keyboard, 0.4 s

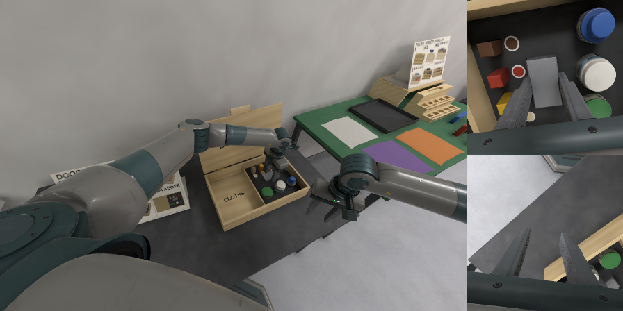R 299 584 237, 0 100 0, -91 0 42, 49. L 188 707 492, 0 100 0, 39 0 -92, 43. Base. Head 22 48. Camera 747, 0 75 67, 100 0 0

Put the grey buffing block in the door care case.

L> w1 z15
